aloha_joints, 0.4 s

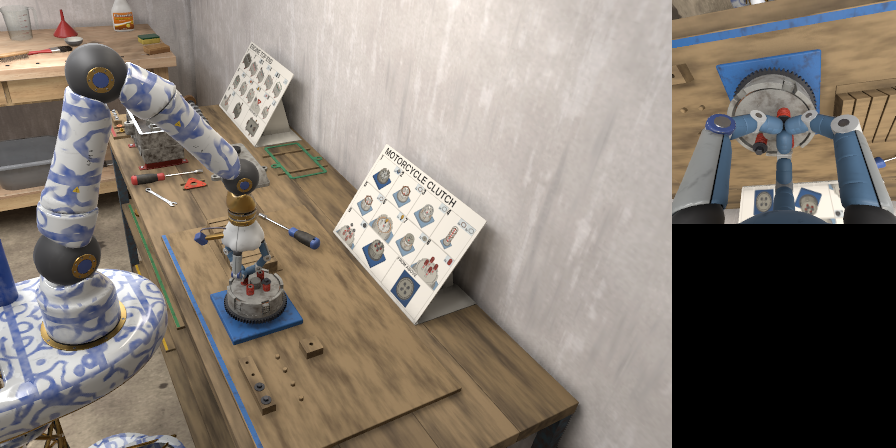R joints -18 14 -27 129 9 39 -60, 399 -38 117, 0 -1 -100, 71 71 0, 4, tips 0 -10 132, 8 5 133, -9 5 133. Torso joints 534. Base. Camera -36 -923 919, 51 66 -56, 82 -57 7
[-0.321, 0.236, -0.467, 2.245, 0.154, 0.686, -1.041, 0.03, 0.000, -0.010, 0.132, 0.008, 0.005, 0.133, -0.009, 0.005, 0.133, 0.534, 0.000, 0.000, 0.000]

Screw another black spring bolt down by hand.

[-0.464, 0.259, -0.628, 2.247, 0.230, 0.692, -0.196, 0.00, 0.000, -0.002, 0.126, -0.004, -0.002, 0.123, 0.003, -0.003, 0.123, 0.534, 0.000, 0.000, 0.000]
